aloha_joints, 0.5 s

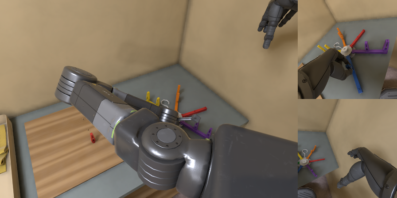R joints 126 9 -82 84 -92 98 -106, 435 45 505, -1 0 -100, 100 0 -1, 96, tips 15 -12 123, 21 106 124, 4 106 125, -13 107 122, -28 104 102. L joints 82 67 -121 133 16 -60 112, 356 236 62, 4 -20 -98, -97 -23 0, 2, tips 17 -33 124, 18 -55 125, 6 -45 63, -10 -43 55, -22 -42 51. Torso joints 387. Base. Camera -176 200 741, 69 21 -69, 33 -94 4
[1.429, 1.172, -2.118, 2.324, 0.275, -1.044, 1.955, 0.02, 0.017, -0.033, 0.124, 0.018, -0.055, 0.125, 0.006, -0.045, 0.063, -0.010, -0.043, 0.055, -0.022, -0.042, 0.051, 2.194, 0.156, -1.432, 1.458, -1.605, 1.707, -1.844, 1.00, 0.015, -0.012, 0.123, 0.021, 0.106, 0.124, 0.004, 0.106, 0.125, -0.013, 0.107, 0.122, -0.028, 0.104, 0.102, 0.387, 0.000, 0.000, 0.000]

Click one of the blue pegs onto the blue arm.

[1.463, 1.207, -2.113, 2.343, 0.318, -1.022, 1.896, 0.07, 0.016, -0.030, 0.124, 0.016, -0.059, 0.125, 0.006, -0.045, 0.063, -0.010, -0.042, 0.056, -0.022, -0.042, 0.050, 2.194, 0.158, -1.432, 1.461, -1.605, 1.707, -1.843, 1.00, 0.015, -0.012, 0.123, 0.021, 0.106, 0.124, 0.004, 0.106, 0.125, -0.013, 0.107, 0.122, -0.028, 0.104, 0.102, 0.387, 0.000, 0.000, -0.001]
